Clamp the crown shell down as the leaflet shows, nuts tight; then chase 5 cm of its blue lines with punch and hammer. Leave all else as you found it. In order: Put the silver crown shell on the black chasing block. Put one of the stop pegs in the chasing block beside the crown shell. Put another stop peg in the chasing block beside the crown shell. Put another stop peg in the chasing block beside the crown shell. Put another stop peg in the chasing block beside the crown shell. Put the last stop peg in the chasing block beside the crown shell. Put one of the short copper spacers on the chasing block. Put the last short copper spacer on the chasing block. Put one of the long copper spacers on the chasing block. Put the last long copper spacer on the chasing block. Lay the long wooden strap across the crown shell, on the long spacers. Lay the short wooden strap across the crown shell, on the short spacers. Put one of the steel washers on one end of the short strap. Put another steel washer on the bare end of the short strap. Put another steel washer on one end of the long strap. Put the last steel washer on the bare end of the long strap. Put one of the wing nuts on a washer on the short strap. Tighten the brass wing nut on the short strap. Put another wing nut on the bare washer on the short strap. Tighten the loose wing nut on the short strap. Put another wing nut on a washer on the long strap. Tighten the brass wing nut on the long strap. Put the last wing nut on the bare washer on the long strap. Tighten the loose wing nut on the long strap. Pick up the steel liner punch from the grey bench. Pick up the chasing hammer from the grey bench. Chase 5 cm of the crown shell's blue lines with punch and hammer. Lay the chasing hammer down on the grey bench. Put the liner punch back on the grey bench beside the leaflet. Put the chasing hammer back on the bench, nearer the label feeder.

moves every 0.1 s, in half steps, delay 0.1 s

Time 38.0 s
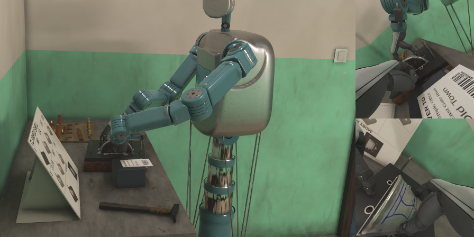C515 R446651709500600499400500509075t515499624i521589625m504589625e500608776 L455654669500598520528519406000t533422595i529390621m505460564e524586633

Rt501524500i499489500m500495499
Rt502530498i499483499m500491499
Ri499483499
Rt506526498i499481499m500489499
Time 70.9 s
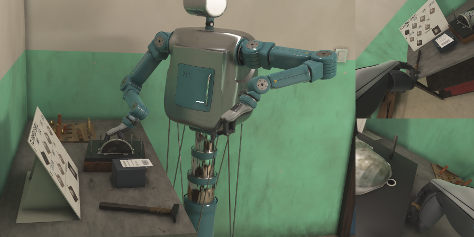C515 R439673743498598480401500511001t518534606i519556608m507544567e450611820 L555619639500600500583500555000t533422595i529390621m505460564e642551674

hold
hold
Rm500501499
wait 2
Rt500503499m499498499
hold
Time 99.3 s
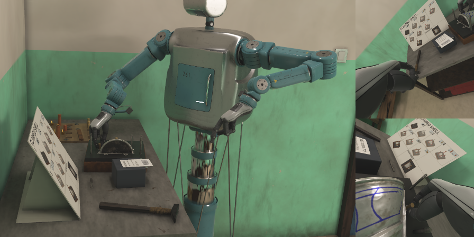C515 R429652703502600497432499427001t516535624i516557626m506545564e435601796 L555619639500600500583500555000t533422595i529390621m505460564e642551674

R500502500t500499500
Rt500498500i500502500
Rt500498500i500503500
Rt500495500i499506500m500500501
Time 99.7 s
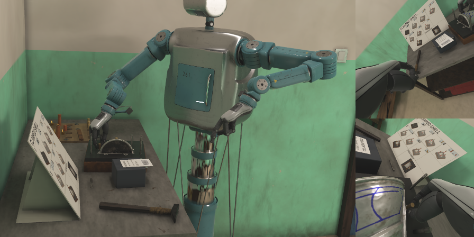C515 R429652703502600497432499427004t516533624i516559625m506545564e435601796 L555619639500600500583500555000t533422595i529390621m505460564e642551674

Rt500494500m500500502
Rt500493501m500498505
Rt500493501m500499504
Rt500494501m500498505
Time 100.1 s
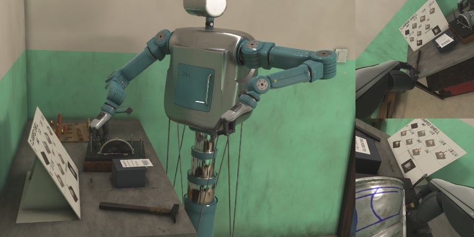C515 R429652703502600497432499427010t515530624i516564626m506544566e435601796 L555619639500600500583500555000t533422595i529390621m505460564e642551674

Rm500499504
hold
Rm500500502
Rm500501502
hold
R500492500t500497500i500502500m500501502
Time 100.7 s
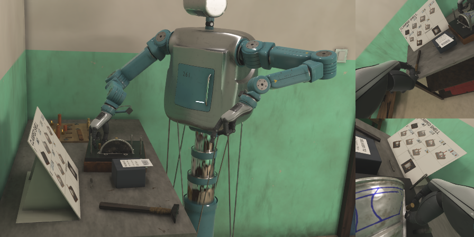C515 R429652703502600497432499427013t515525624i516565626m506543573e435601796 L555619639500600500583500555000t533422595i529390621m505460564e642551674

R500474500
R498450506500502500500t500501500
R494426517500506500500t500503500
R489426538500512500500
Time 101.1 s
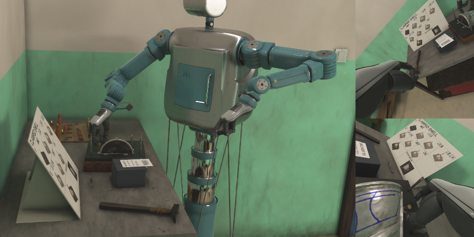C515 R429647703502600497432499427017t515523624i516567626m506544574e434600796 L555619639500600500583500555000t533422595i529390621m505460564e642551674

R480452569500520500500t500502500e480472550
R475482591502528501500e486474571
R473502601503530499500
R473514603503530499500
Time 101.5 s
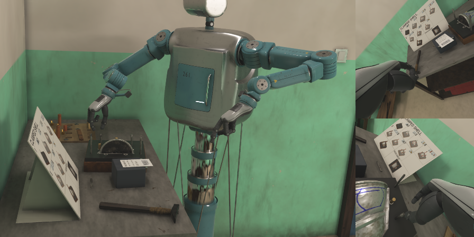C515 R425636717501600497422499437014t515526624i516567626m506544574e430594806 L555619639500600500583500555000t533422595i529390621m505460564e642551674

R471518602502530501500
R471518600502532501500
R471518602503532499500
R471518602503530499500
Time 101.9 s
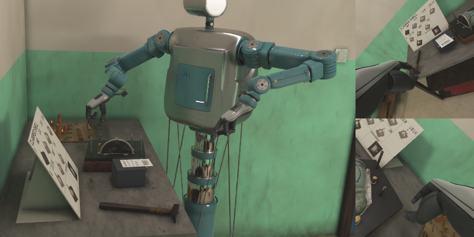C515 R420639736500600497411499454014t515526624i516567626m506544574e430588823 L555619639500600500583500555000t533422595i529390621m505460564e642551674

R471516600502530501500
R473516601502532501500
R473516601502532501500
R471516602502530501500
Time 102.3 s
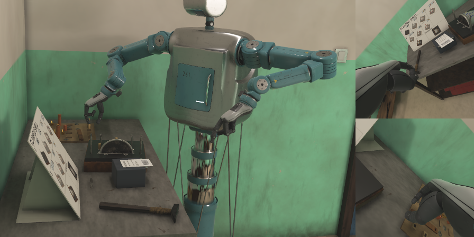C515 R413643760500600498402500478014t515526624i516567626m506544574e431575837 L555619639500600500583500555000t533422595i529390621m505460564e642551674

R471516602503530499500
R471516602503530499500
R471518602502532501500
R472518598500530500500
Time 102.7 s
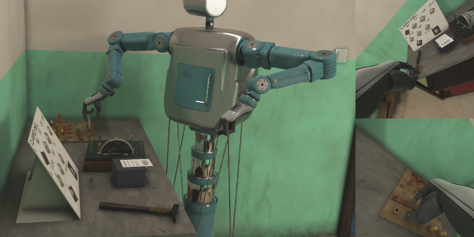C515 R406646782500600499400500500014t515526624i516567626m506544574e430557843 L555619639500600500583500555000t533422595i529390621m505460564e642551674

R474522593500528500500
R480528576503524499500
R489536545503514499500
R496534518
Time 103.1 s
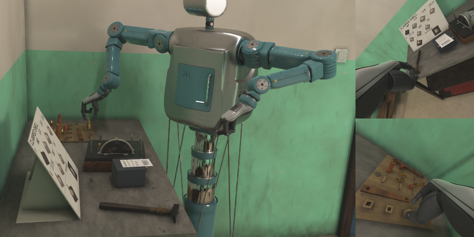C515 R401651801500600500402500521014t515526624i516567626m506544574e430548843 L555619639500600500583500555000t533422595i529390621m505460564e642551674

hold
hold
hold
hold
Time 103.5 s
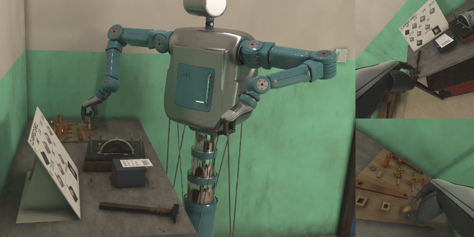C515 R400656803500600500403500523014t515526624i516567626m506544574e430551843 L555619639500600500583500555000t533422595i529390621m505460564e642551674

R498512499500502500500t500502500i500497500
R498522499t500505500i500494500
R497522501499500502500
R497518501t500505500i500494500
